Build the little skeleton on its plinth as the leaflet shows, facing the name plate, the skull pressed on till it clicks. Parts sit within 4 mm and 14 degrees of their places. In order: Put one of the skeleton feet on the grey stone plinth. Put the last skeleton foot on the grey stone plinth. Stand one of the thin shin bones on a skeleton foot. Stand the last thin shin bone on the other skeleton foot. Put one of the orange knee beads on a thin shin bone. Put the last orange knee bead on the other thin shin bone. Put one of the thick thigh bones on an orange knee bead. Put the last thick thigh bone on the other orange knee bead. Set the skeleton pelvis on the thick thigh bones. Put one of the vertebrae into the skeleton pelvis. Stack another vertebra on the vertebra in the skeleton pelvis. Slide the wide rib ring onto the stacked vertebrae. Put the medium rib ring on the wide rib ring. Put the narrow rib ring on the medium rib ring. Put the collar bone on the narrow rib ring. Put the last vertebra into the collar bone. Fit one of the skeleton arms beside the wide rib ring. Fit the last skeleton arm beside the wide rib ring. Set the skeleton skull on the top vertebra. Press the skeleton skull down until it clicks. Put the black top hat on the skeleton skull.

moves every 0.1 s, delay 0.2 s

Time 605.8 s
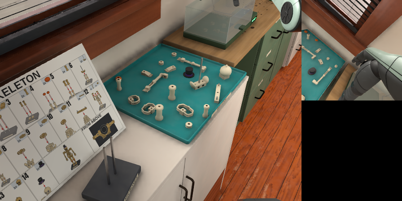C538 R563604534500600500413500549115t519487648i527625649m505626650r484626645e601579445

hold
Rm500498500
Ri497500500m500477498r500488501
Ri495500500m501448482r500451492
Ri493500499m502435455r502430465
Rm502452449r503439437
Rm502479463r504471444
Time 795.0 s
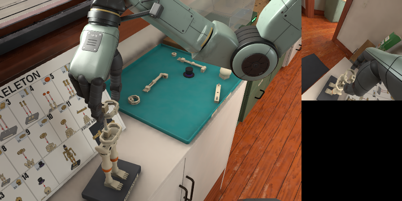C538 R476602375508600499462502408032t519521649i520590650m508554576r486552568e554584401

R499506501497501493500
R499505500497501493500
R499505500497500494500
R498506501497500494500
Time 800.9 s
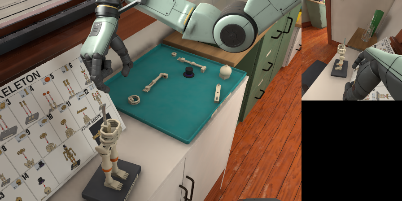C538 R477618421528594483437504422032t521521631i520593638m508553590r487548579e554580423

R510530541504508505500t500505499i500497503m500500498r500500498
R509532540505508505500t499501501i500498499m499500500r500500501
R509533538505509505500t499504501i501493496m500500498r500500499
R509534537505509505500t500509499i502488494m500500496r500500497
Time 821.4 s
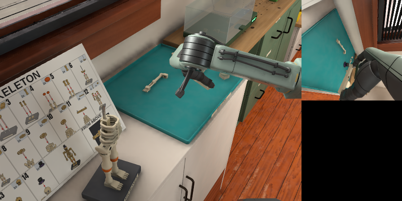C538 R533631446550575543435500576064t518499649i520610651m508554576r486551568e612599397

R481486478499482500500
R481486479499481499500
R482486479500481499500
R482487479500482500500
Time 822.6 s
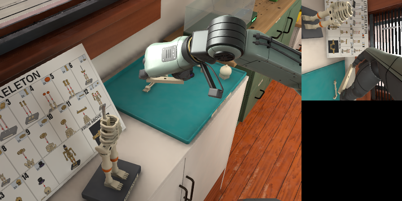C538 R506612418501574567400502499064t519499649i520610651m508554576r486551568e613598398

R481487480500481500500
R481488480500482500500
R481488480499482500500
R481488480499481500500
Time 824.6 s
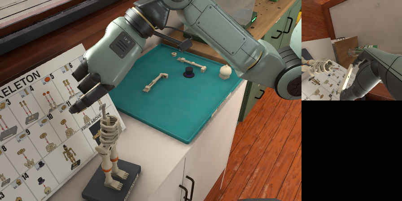C538 R467595378440576526465504406064t519499649i520610651m508554576r486551568e580595396

R512501495
R515503494
R516504494499500500500
R511504496
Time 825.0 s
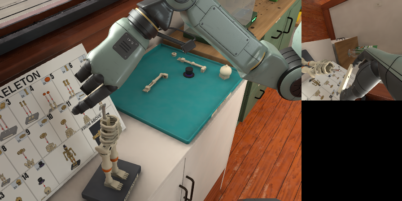C538 R471595377440576526465504407064t519499649i520610651m508554576r486551568e584596396

R506504498
R502504499
R501505500
R500505500
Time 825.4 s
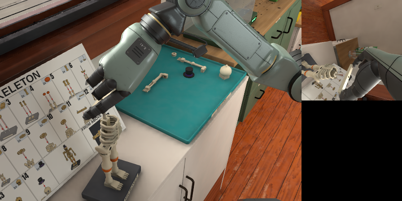C538 R475597375440576525465503406064t519499649i520610651m508554576r486551568e588597396

R500504500
R500504500
R500504500
hold
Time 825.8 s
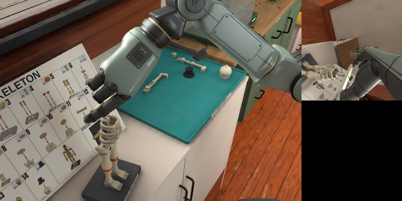C538 R475599375440576525465503406064t519499649i520610651m508554576r486551568e589597396

hold
hold
R500504500
R500509500
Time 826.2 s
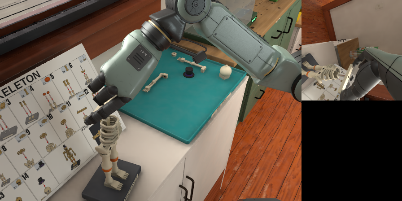C538 R475600375440576525465503406064t519499649i520610651m508554576r486551568e589597396

R500513500
R500515500
R500512500
R500508500
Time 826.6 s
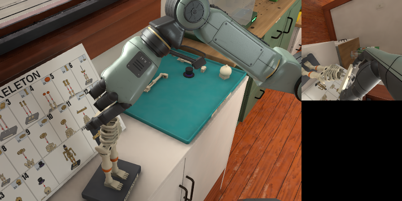C538 R475605375440576525465503406064t519499649i520610651m508554576r486551568e592598396

R500503500
hold
hold
Rt501504500i500496500
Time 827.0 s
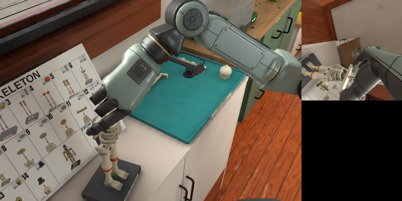C538 R475607375440576525465503406064t519499649i520610651m508554576r486551568e593598396

R500499500t501500500i500499500
R500498500t500499500i500501500
R501498500
R504496499t499499500i500501500
R507493497t500496500i500506500m500499505r500499504
R508490496t500493499i500509499m500499507r500499506
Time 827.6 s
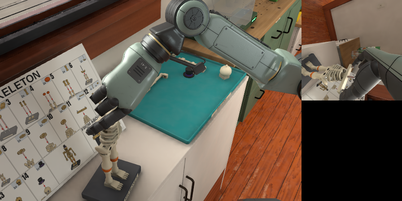C538 R476606375440576525465503406066t519498649i520612651m508554576r486551568e593598396

R508490497m500500507r500499506
R505495498t500497500m500500507r500499506
Ri500502500m500499506r500499506
Rm500499505r500499505
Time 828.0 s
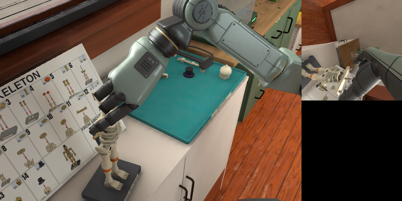C538 R479602374440576525465503406077t519491648i519620650m508554584r487550575e594598396

Rm500499503r500499503
Rm500500502
Rt500499500
Rt500498500i500502500
Rt500497499i500503499
Rt500497499i500503499
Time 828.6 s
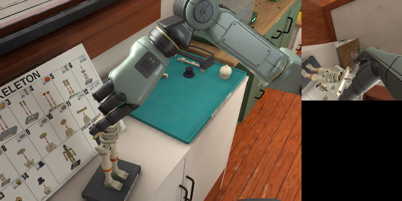C538 R479602374440576525465503406078t519490648i519622649m508552590r487548580e594598396

hold
hold
hold
hold
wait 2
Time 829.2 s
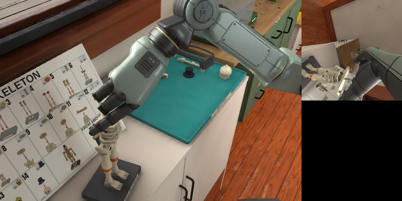C538 R479602374440576525465503406082t519487647i519624649m508552590r487548580e594598396

hold
R505494500499501500500t500506501i500498500
R511489501499503500500t500509501i500495501
R518488509498506500500t500511501i500492501
R523489519497509499500t500511500i500493499
R526494531496511499500t500511500i500495499
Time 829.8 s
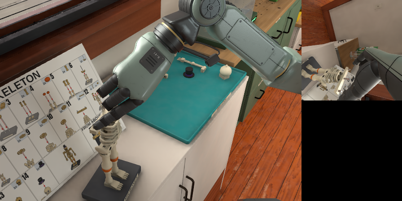C538 R483599375441576527460501408068t519496649i520614651m508552590r487548580e597598396

R525501541496512499500t500511500i500497498
R522506546496513498500t501510497i500496499
R520509548496513498500t501511491i500493500
R518512548496513498500t502511484i500491496
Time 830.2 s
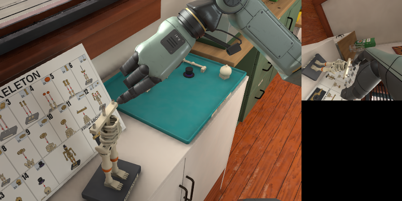C538 R494598392448580531445496417052t519509648i520608650m508552590r487548580e609599397

R516514548496514498500t502509483i500490490
R515515549497514498500t501506489i501490485
R515516549497514499500t501507495i502491484
R514517549496513499500t500506498i502491490
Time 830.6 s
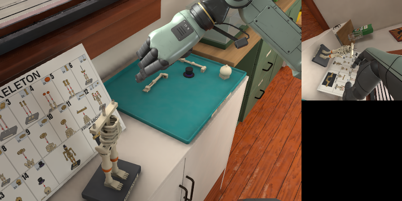C538 R502604414457583535429492430032t522522630i520595640m508552590r487548580e616598394

R513517549496513498500t501506499i502491495
R513518549497514498500t500500499i501497499
R512519549497514498500t500498500i500496500
R512518549497513498500t500499500i500498500
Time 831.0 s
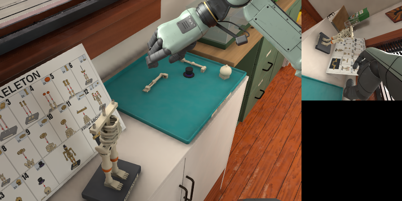C538 R508612435465586537417489446021t522528628i523584630m508552590r487548580e616598390

R511518549497513498500t500501500i499500500
R511519550496514498500t501506499i501495498m500500499r500500499
R511520550496514498500t500501500i500499500m499500500r500500501
R511520549497513498500t500502500i500498500m500500499r500500499
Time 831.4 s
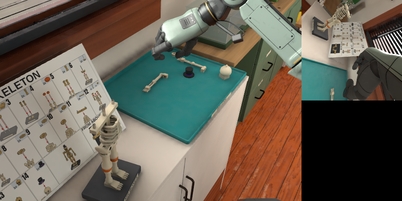C538 R514620457475590536407488464020t522529628i523583630m508553589r487548580e611598392

R510520549497513499500i500502501m500500501r500500501
R510520549496514499500
R510520550496514498500
R510521550497513498500
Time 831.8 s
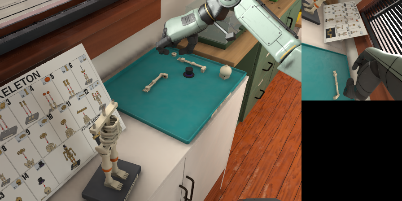C538 R519629478484592534402488484018t523531628i523582630m508552590r487548580e605599399

R509521549497513498500t500499500
R509521549496513498500
R509522549496514498500
R509522549497514499500
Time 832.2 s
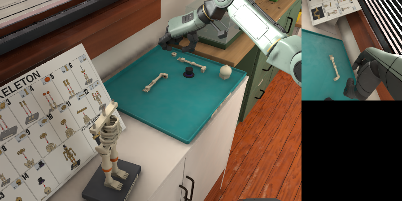C538 R523639499493595530401491505018t522530628i523582630m508552590r487548580e599597411

R508522549497513499500
R508523549496513498500
R508523548496513498500
R507523546497512498500
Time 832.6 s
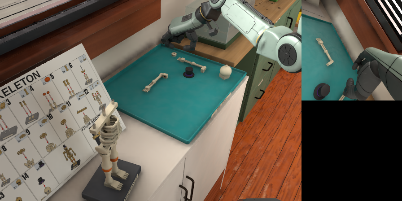C538 R527649520500597524403494525018t522530628i523582630m508552590r487548580e594594426

R506522543497512499500
R505521538498511499500
R504519531498509499500
R502516522499506499500
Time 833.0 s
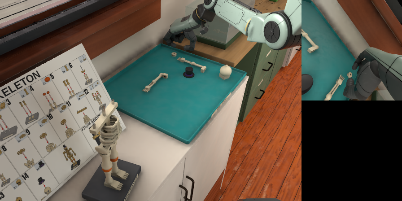C538 R531659539506598517409498542018t522530628i523582630m508552590r487548580e588586442

R500512514500505499500
R499506506
R499501502
hold
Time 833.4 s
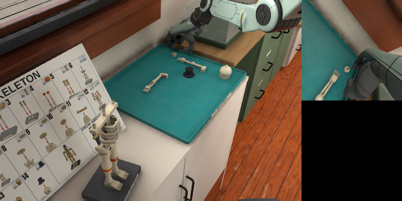C538 R531665546508598515413500549018t522530628i523582630m508552590r487548580e585581450

hold
R494503500
R488505501
R486509501
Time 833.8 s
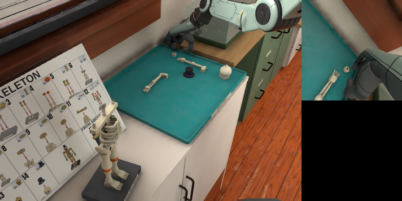C538 R530665546508598516413500549019t522530628i523582630m508552590r487548580e585581451

R488512500
R494512500
R498509500
R500505499
